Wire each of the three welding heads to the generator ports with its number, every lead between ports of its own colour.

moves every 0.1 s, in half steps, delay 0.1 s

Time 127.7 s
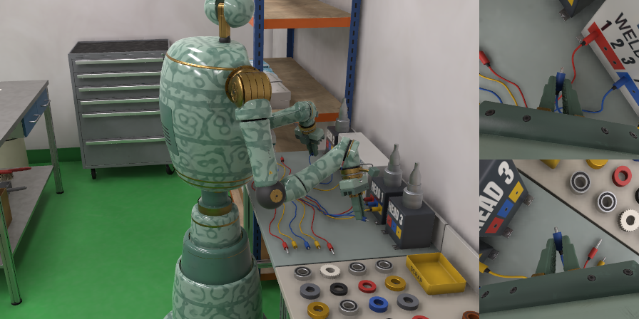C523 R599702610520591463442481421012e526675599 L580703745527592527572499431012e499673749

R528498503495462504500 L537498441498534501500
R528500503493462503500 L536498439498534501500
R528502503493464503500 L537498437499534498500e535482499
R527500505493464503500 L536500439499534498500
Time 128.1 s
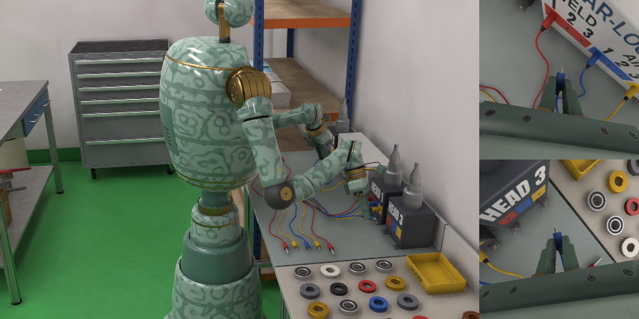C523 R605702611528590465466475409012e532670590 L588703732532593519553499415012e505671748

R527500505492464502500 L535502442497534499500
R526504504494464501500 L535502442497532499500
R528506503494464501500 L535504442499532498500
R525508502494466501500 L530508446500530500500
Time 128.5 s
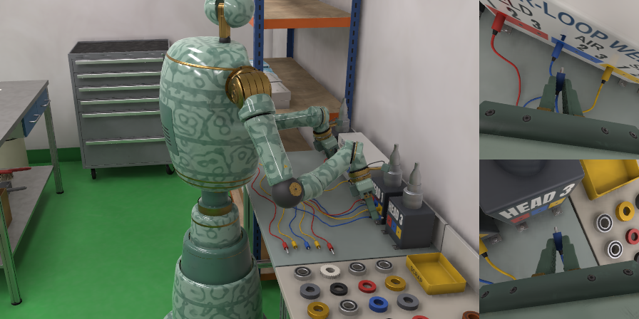C523 R611703612535588468492469405012e537665583 L596703719537593510531498405012e513666747

R519508502496474500500 L523508459498524501500
R512506501497482499500 L516506473497516499500
R505504502
L501500497
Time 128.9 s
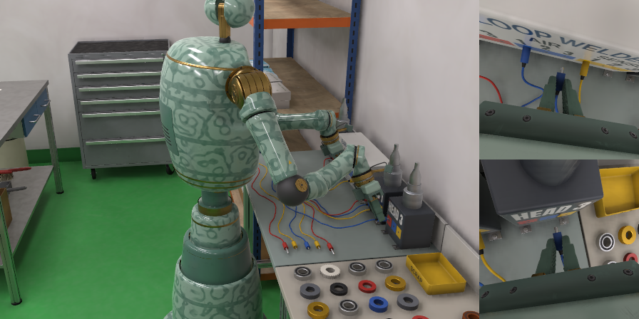C523 R616704613541587473511466407012e539661579 L602705710538593503513497401012e518663744

R500498500500500500500 L500498500500500500500
hold
hold
hold
R501514502 L501514502
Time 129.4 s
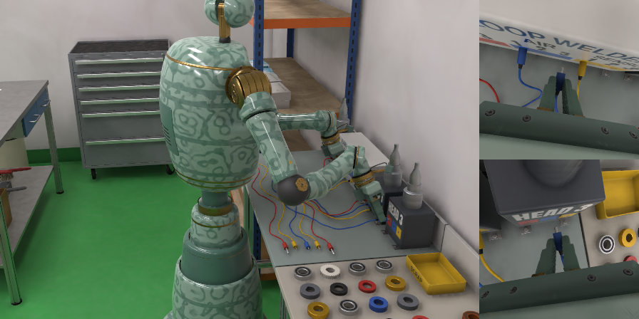C523 R616704613542587473512465407012e539661578 L602705710538592502513497401012e519663744

R503530503 L503530503500498500500
R508534503 L509534505
R512528503500498500500e511498506 L512526503500498500500
R517516503 L517514503
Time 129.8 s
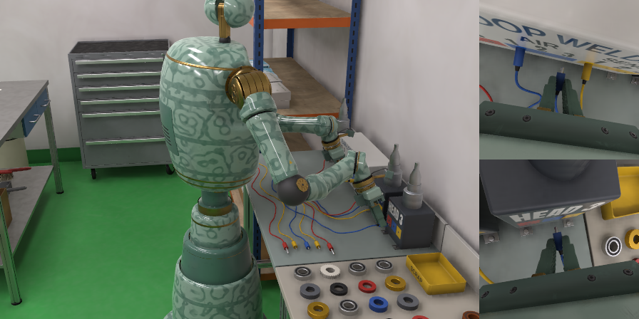C523 R617710613541587473512465407012e540662580 L603711711538593503514497401012e519663743

R521502502500500500500 L521504502500498500500
R521498503 L521498502
R521496503 L521496503
R521496503 L521496503501500497500
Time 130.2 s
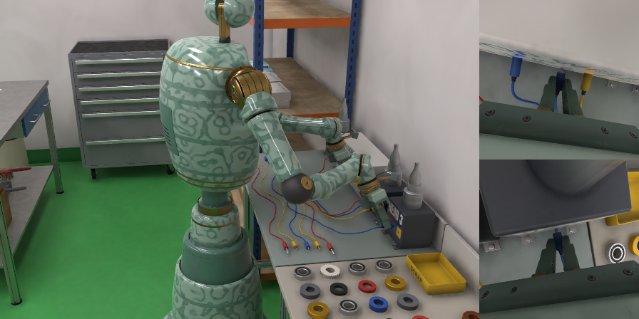C523 R621712614541587473512465407012e543661582 L607712711537593503515497401012e522660742

R525496502500498496500 L524496504502500495500
R529496502500498491500 L524496504501500493500
R529496502 L524496504
R525496502501498493500
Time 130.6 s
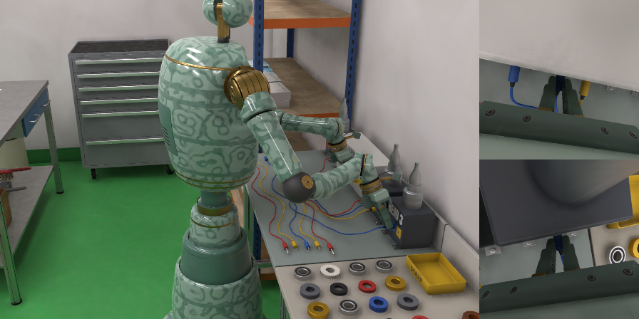C523 R623712614541587473512465407012e544661583 L609712711538593503514498401012e524659740

hold
hold
R512498501501500497500 L510496502500500496500
R500498500500500500500 L500498500499500498500
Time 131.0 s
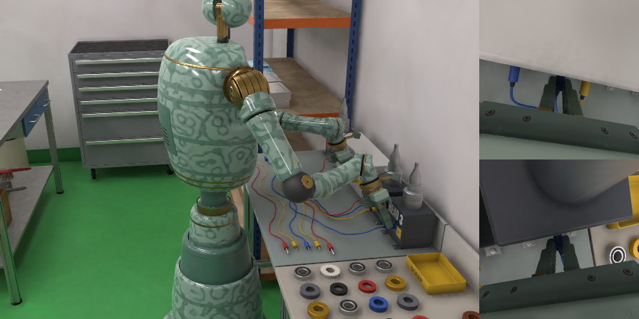C523 R623712614541587473512465407012e545662583 L609712711537593503514498401012e525658740

R497498499 L497498499
R496498500 L496498500500500500500
hold
hold
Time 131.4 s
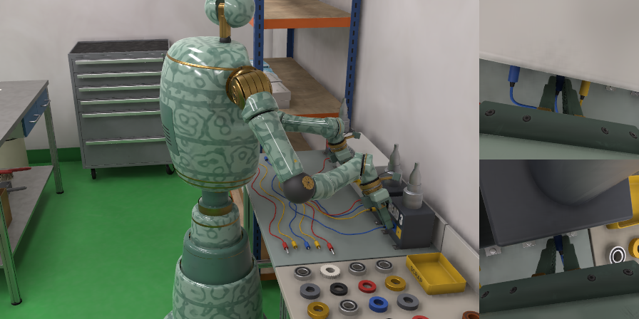C523 R623712614541587473512465407012e544662583 L609712711537593503514497401012e524659741

hold
hold
R498498501 L498498501
R498498501500500500510 L498500501500500500510
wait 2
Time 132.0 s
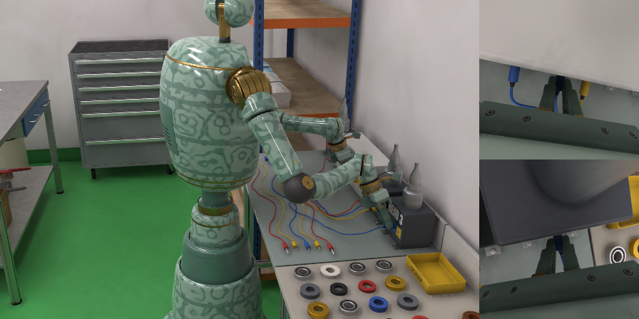C523 R623712614541587473512465407012e544662583 L609712711537593503514497401020e523659741

L500498500
R499498498 L498496501
R493482503 L493482499e498500510
R482466508500504500500 L484466503500496500500e491506515
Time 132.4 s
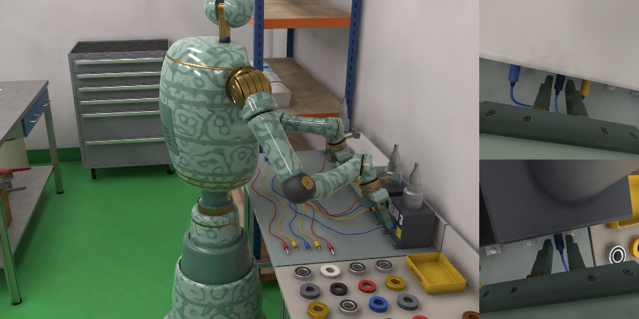C523 R623711614541587473512465407022e544662583 L609712711537593503514497401022e523659741

R468462508504516500500 L469460519500486500500e479516516
R461466500506528499500 L456464538500474500500e466526518
R460474494506534499500 L454474548502466499500
R462482489506536499500 L453484552503462501500
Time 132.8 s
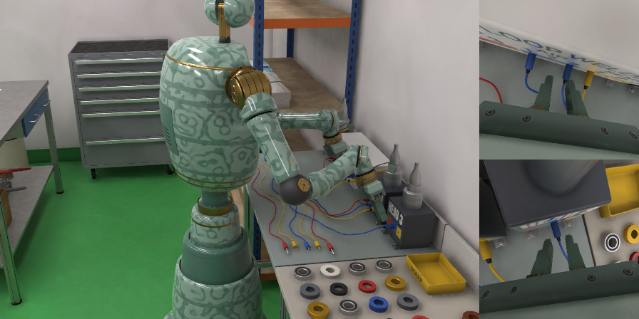C523 R617704615538588471502468405022e541664584 L603705715537593506524497403022e519663744

R464488488508538498500e475522522 L453490552501462502500
R462492489508538498500e474522525 L453492552501462502500
R463494491508538498500 L454496554503462501500
R463498491507538497500 L453500555503462501500
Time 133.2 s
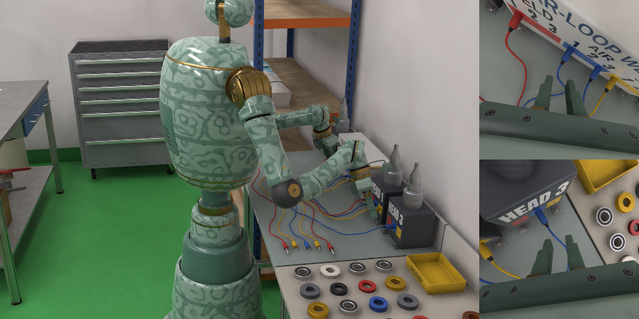C523 R609702613530589467476474407022e535668588 L593702726534593516549498413022e511668745

R464502493505538497500 L453504555501462502500
R464506493505538496500 L453506552500462500500e463518497
R462510493506538495500 L453510552503462501500e466516498
R462512493506536495500 L452512553503462501500e467514495
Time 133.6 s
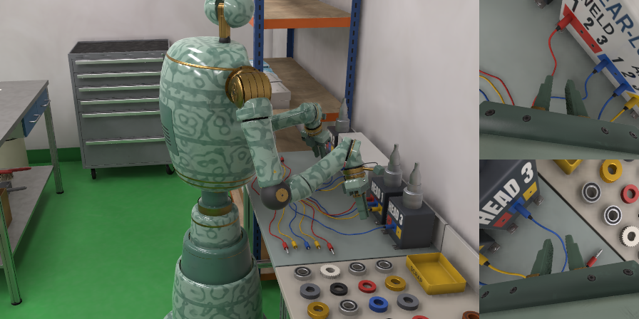C523 R601702611523591464450480416022e528674596 L583702737528593525571498430022e502672745

R462512493506536495500 L452512553501462502500e465512492
R463512495504538494500 L453512552501462502500e467512491
R463512495504538494500 L455512551501462502500e472510491
R463512495504536494500 L454512554503462501500
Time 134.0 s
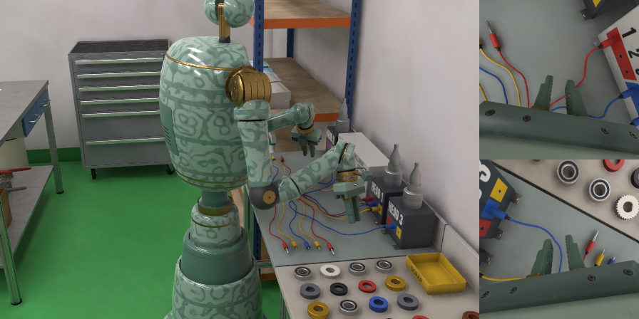C523 R592705609516592464428486432022e520677602 L573705749519593532588499452022e495675743

R462512493504536494500 L453512552503462501500
R462514493503536492500 L453514550501464502500
R462516493503536492500e464502512 L453516552501464502500
R462520493503538492500e465502510 L453518552500464500500
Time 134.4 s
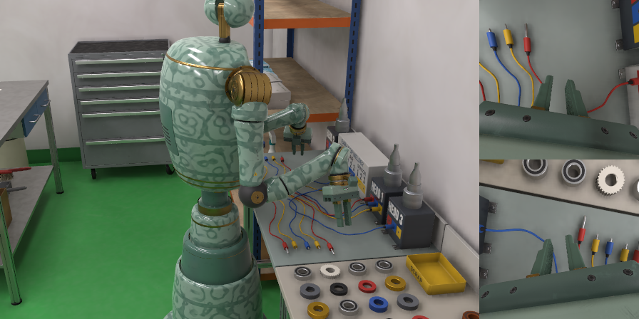C523 R584708608511592463411492454022e512679608 L563708760508593536598499479022e489677741

R462524493503538492500 L453524550500464500500
R463526495503534492500 L455524547501466502500e479504507
R470520496501526493500 L464520536501472502500
R479514497500518496500 L477516526503480501500
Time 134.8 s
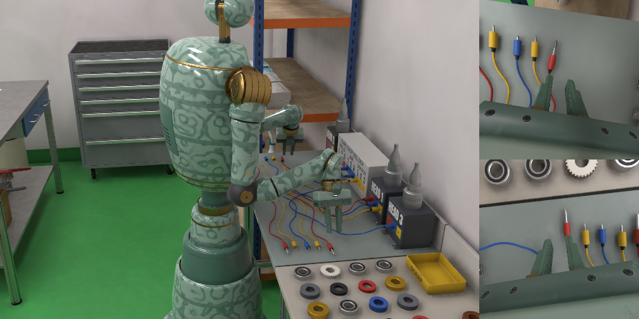C523 R576713606506593463402498480022e504679610 L553712771498593537600500505022e484678742

R490508498499510498500 L488508512
L495502504500498500500
hold
hold
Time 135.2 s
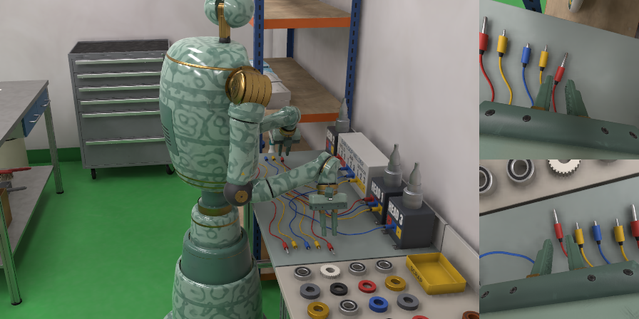C523 R573715606504592462401500489022e501678611 L550715774495593537599500514022e483678742

R498508492 L501506502500506500500
R500520485503498501500 L500514504500512500500
R500528480 L497524508500516500500
R501532482e500492461 L496532511500518500500
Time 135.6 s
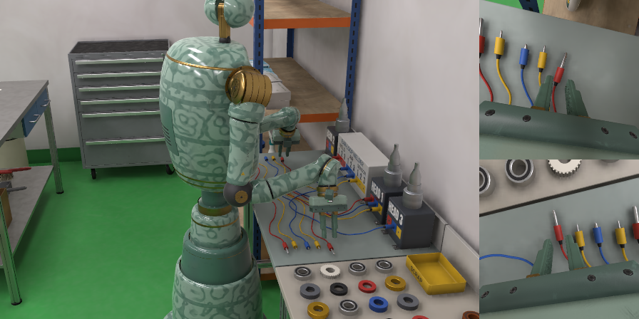C523 R573717604504593463401500488022e501678609 L550716775496593538599500510022e481678745

R499528489 L498532510500512500500
R499520494 L499526507
R499512498 L499514503
L500504500
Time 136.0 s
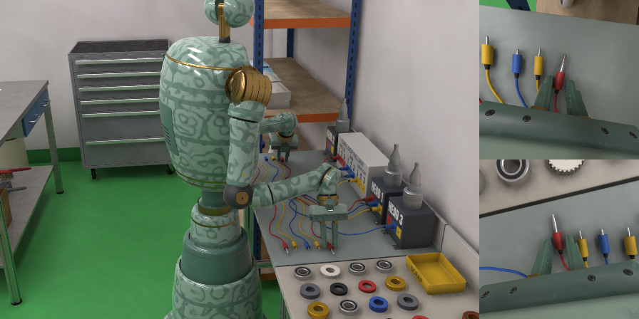C523 R574723602504593463401500488022e501677603 L550723777499593538600500501022e478677751

hold
R499504498500500500478 L500502500498500501478
hold
L498502501500500500500
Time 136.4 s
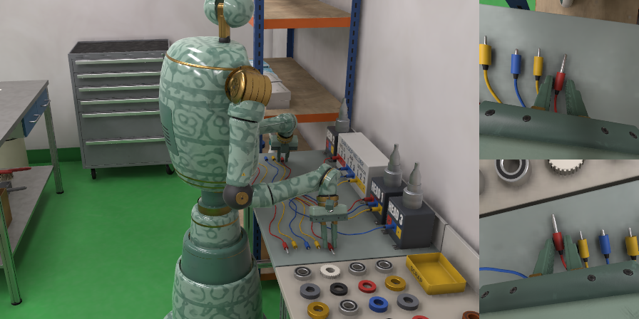C523 R574723602505593463401501488013e501677602 L550723777500593538600500501017e478677751

hold
hold
hold
R500484500499496503500 L501488497500502500500
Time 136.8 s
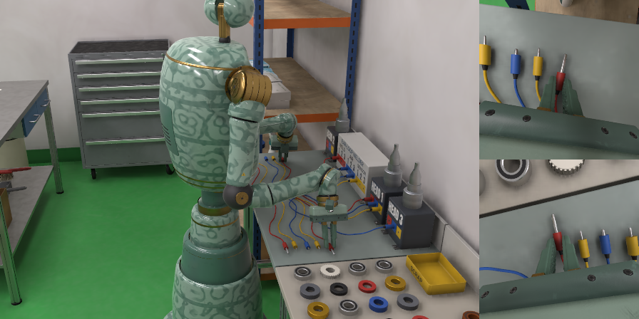C523 R574723602505593463401501488012e501677602 L550723777500593538600500501012e478677751

R506464504499490503500 L506470495500506500500e505500497
R517446508499482503500 L517448485500516500500e513500494
R524440513500472504500 L527438477500524500500e520500491
R526450514498466505500 L533448472500530500500
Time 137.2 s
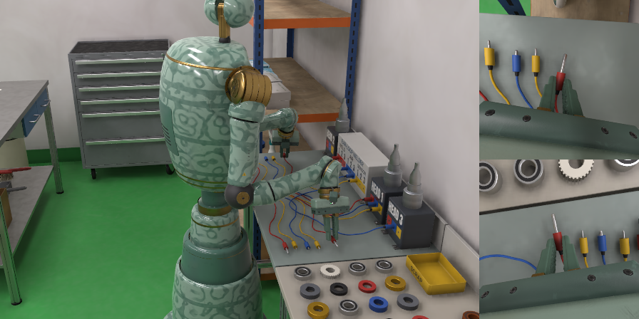C523 R576715603507593463402499478012e502677604 L552715775503593537600499493012e479678750

R529464515498464505500e529500491 L534464469500534500500
R529474515498464505500 L536474468500534500500
R529474515498462505500 L536476468500534500500
R529478515498462505500 L536478468498534501500
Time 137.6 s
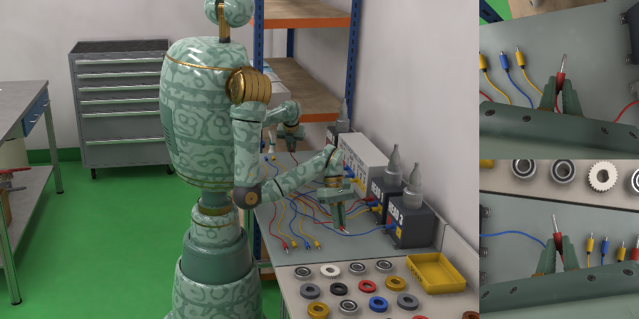C523 R582707606513593465412495453012e508678604 L560708768512593536595500469012e483677750

R530480517498464505500 L536480468498536501500
R527486516497464503500e530492475 L536486468500534500500e520492519
R527488516497464503500e531490466 L536488468499534498500e520490524
R527490516495464504500e531488466 L535490466499534498500e521490521
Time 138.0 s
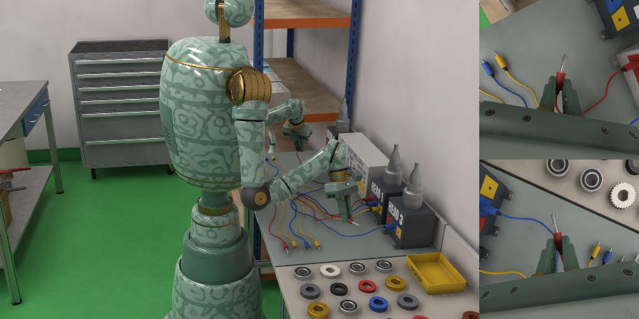C523 R588704610520592467429490430012e514677601 L567704761520593532584500446012e488676753

R527492516495464504500 L535494466500534500500
R529496515497462503500 L534496469500534500500
R529500515497462503500 L534496469498536501500
R529500515496464502500 L535498466498536501500
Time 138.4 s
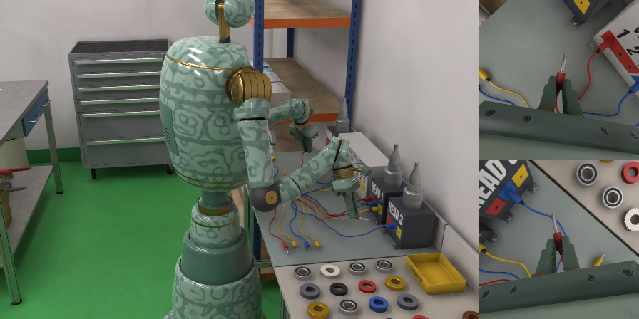C523 R595702613526592470451486414012e521674594 L575703754528593526567501426012e492673756

R527500516496464502500 L535500466499534498500
R527500516496464502500 L535500466499534498500
R529500515496464502500 L536500468497534499500
R529502515496462502500 L536500468498534501500
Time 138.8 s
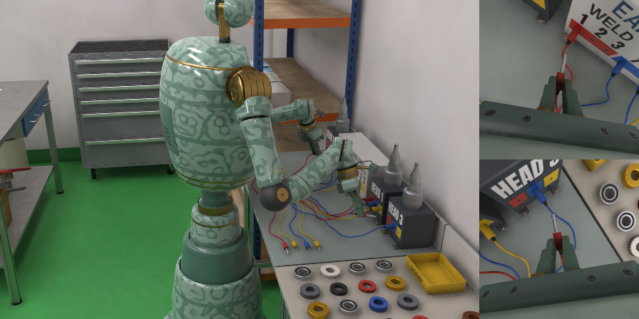C523 R601702617532591475475482405012e527670587 L583703747533593518546500411012e498671759

R528502513496462502500e531474471 L534502469500534500500
R526506514496466500500e528476474 L532506468500532500500
R524508513496468500500 L529508471499530498500
R518510511497474499500 L523508478499524498500
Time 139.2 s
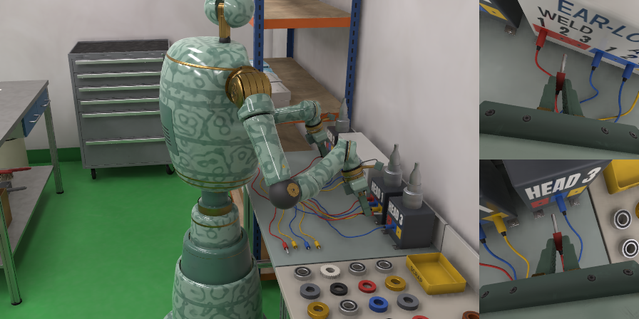C523 R607704620538591481501478402012e534665582 L590704740536593509524500403012e504668760

R512506508497482499500 L516506486500518500500
R506502504500490500500 L507502492
hold
R500498500500500500500
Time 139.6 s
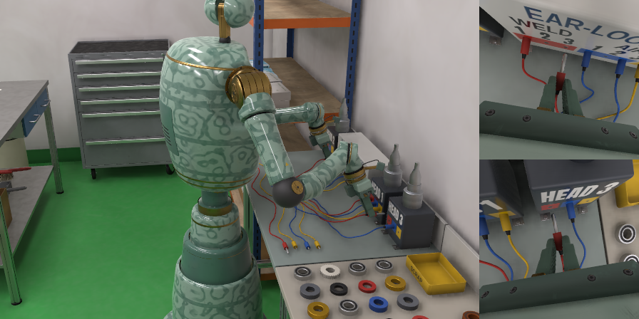C523 R610705622540590484513477404012e536663580 L593705738537593505513500401012e507666760

hold
hold
hold
hold
R500514500 L502514499
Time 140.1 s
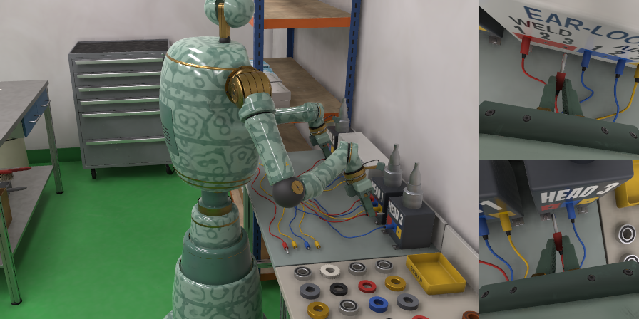C523 R610705622540590484513477404012e536663580 L593705738537593505513500401012e507666760

R504530498 L504528500
R509532500500502500500 L507530501499498498500
R512526501 L510524502
R517514503 L514514502
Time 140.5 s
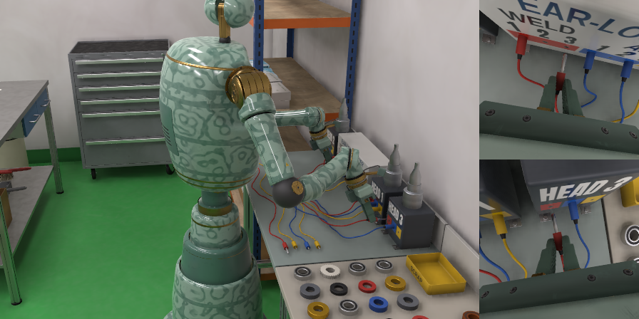C523 R611710622540590483512477403012e536664581 L595710738537593505514500401012e507666760

R521504503 L521504502
R528498503 L528498503
R532496503499500498500 L531498506
R532498503 L534496507
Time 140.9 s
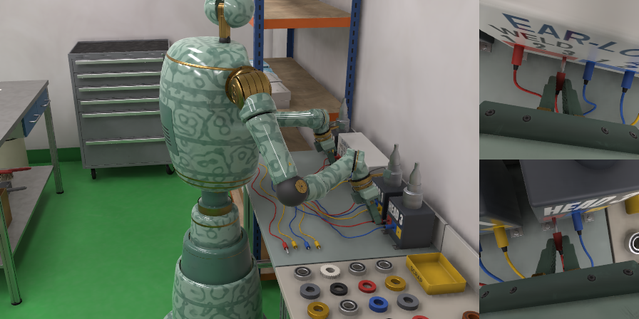C523 R616711623540590483512477403012e539664583 L600712738537593505514500401012e510665758

R535496504 L533498505
R534496502500500496500 L533496505
R534496502 L530496504500500496500
R537496503500498491500 L528496505501500493500
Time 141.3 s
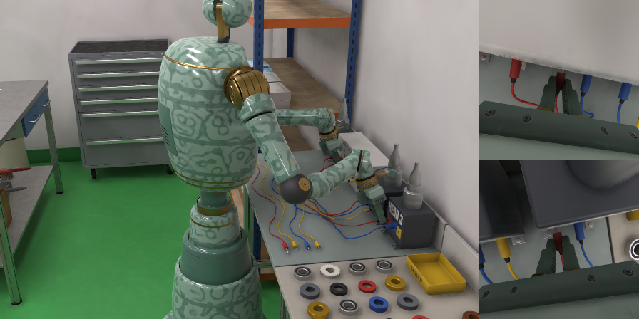C523 R620712623539591483512477404012e543664586 L604712739536593505514500401012e516662756

R532496503 L526496504500500491500
R525496502501500493500
hold
hold
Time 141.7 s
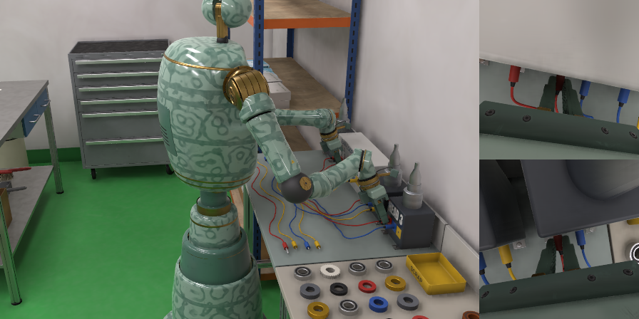C523 R621712623539590483512476404012e544664587 L605712739537593505514500401012e516661756

R511498499502500495500 L512496501501500497500
R500500500501500497500 L502498499500500500500
R497500499 L497498499
R496500500 L497500499
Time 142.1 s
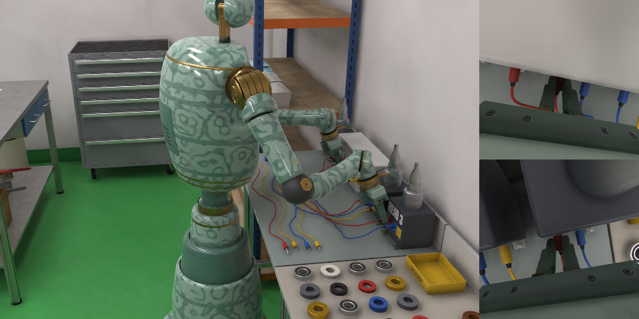C523 R622712623540590483512477404012e543664586 L605712739536593505514500401012e516662756

R497500499500500500500
hold
L497498499
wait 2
L497498499
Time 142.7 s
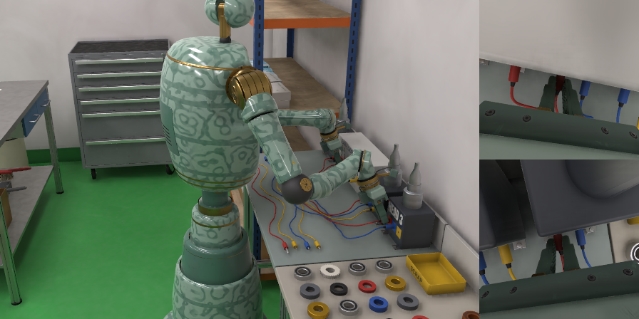C523 R622712623540590483512477404012e543664586 L605712739537593505514500401012e515662757

R497500499501500502510 L499498498500500500510
hold
hold
R500498500
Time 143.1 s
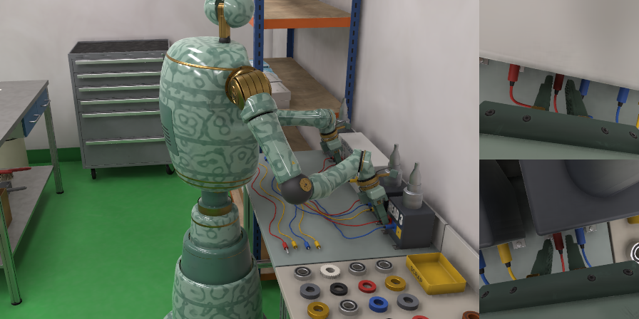C523 R621712623540590483512477403022e543664586 L605712739537593505514500401022e515662756

R500496500 L498498501
R493482503 L492482502e497498512
R483466506500504500500 L484466503500496500500
R470462501502514499500 L468460512500486500500
R460464494502526499500 L455464523500474500500
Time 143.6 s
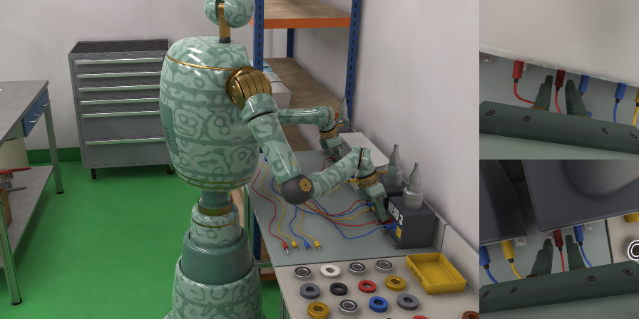C523 R620708624540590483511477403022e542664586 L604708739537593505515500401022e514662758

R457472489504534500500e476516511 L452474529500466500500
R459482488504538500500 L455484532500462500500
R460488485504538500500 L455490532501462502500
R458492486505538497500 L451492533501462502500
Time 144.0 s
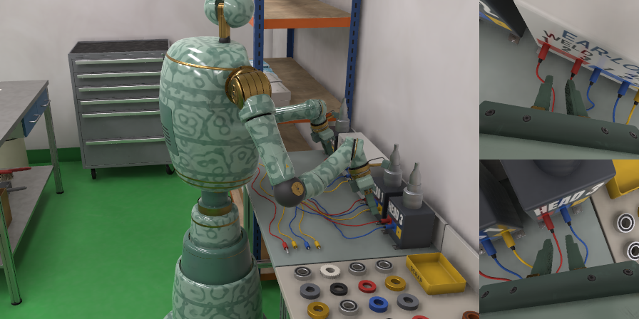C523 R611702622535591478489480403022e537668588 L594702745536592513537499407022e507666759

R457496487505538497500 L451496533501462502500
R457500487504538498500 L450500534500462500500
R457502487504538498500 L449504532500460500500
R455506488504536498500 L449508532501462502500
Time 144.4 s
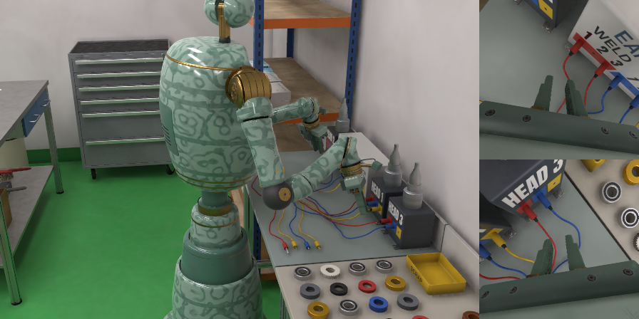C523 R602701619529592473462485409022e529673594 L584701752530593522561499421022e500671757

R453510489503538497500e455516527 L446510531501462502500e467516486
R453512489503538497500 L446512531501462502500
R453512489505538496500 L446512531503462501500
R450512488505538496500 L446512531503462501500
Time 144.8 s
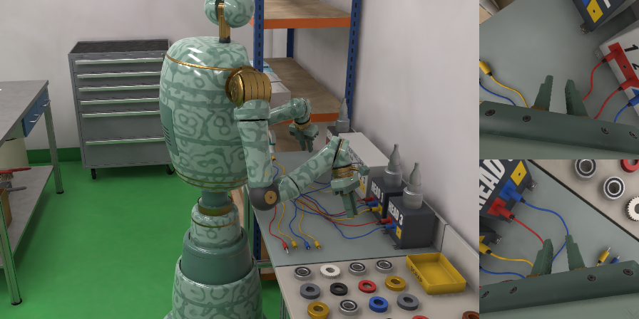C523 R592704616523592468438489422022e519677600 L572703759522593529581499441022e492674754

R451512489503536497500 L448512530500462500500
R453514489503536497500 L446514531500462500500
R453514489502536495500e457502517 L446514531501462502500e470508483
R453514489502538495500e457500516 L446514531501462502500
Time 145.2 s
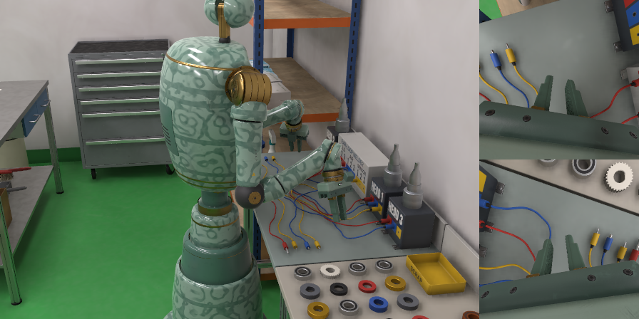C523 R582706613516593466419493442022e509678606 L561706765513593534594499466022e485677749

R453516489502538495500e457498516 L448516530501464502500
R453520489502536495500e456496514 L446520531501462502500
R453524489502536495500e456494509 L446524531500462500500
R456526490500534496500e461494507 L451526527500466500500
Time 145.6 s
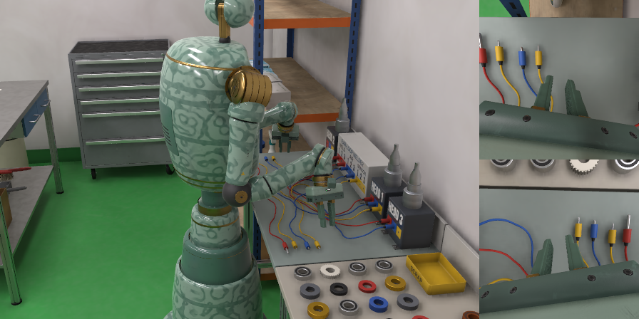C523 R572710611510593464406497467022e499678609 L550710772502593537600500494022e479678746

R463522491501528497500e469494505 L462522522503472501500
R475514494501518497500 L474516514503480501500
R489506496499508498500 L485506507
R496502500 L495502503500498500500
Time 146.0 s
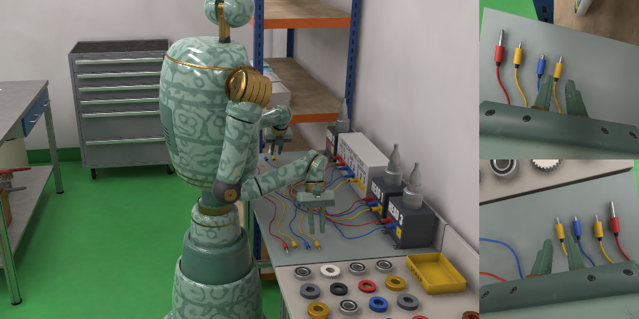C523 R564715609505593463401500487022e492677610 L541715777495593537599500515022e474679744

hold
hold
R503510492 L501508506500504500500
R502520486503500501500 L500518513500506500500
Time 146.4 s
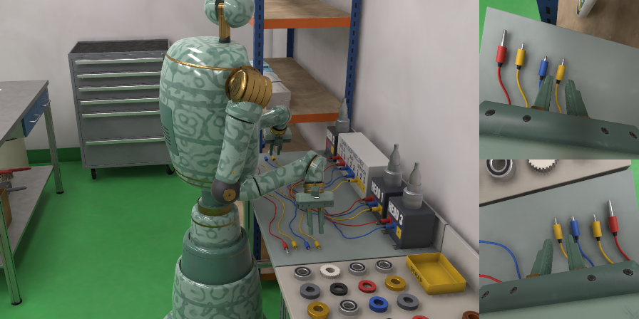C523 R563715609505592462401500488022e492676610 L540715777494593537599500516022e474679744

R501528484 L499526516
R502530486 L498530514500504500500
R501528488 L498526510
R499522494 L500520504
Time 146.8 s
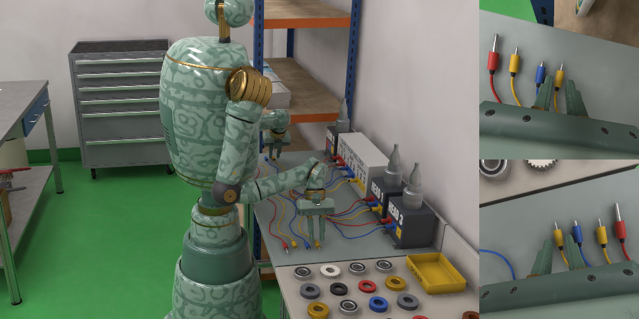C523 R564721606504593463401500488022e492676605 L540720780495593537599500512022e472678750

R499512498 L501510502
Re502498490
R500504500500500500478 L500502500500500500478
hold
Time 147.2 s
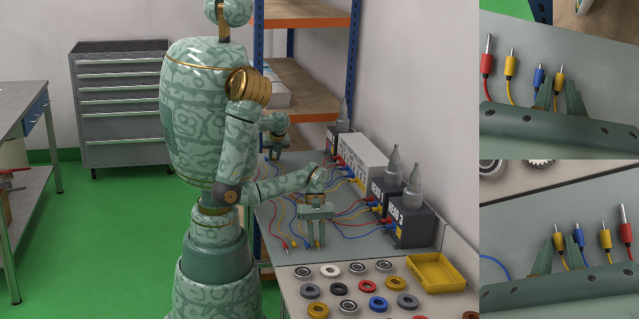C523 R564723605505593463401500488022e493675603 L540723781496593537599500512022e471678751

L498502501
hold
hold
hold
R500486504501496502500 L503484501499504503500
